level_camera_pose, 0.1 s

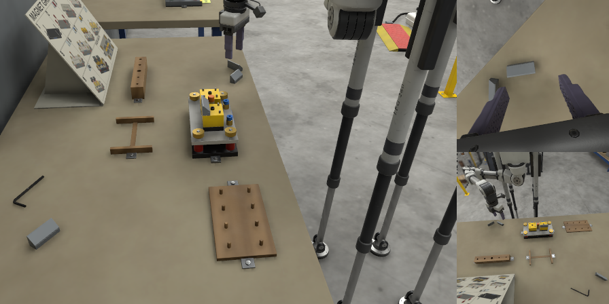R 26 498 1227, 0 100 0, -41 0 -91, 68. Base. Camera 608, 1 58 81, 100 -2 0
R507624557500600500459500409068 B500500500

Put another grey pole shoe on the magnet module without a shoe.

R508633562500600500454500411068
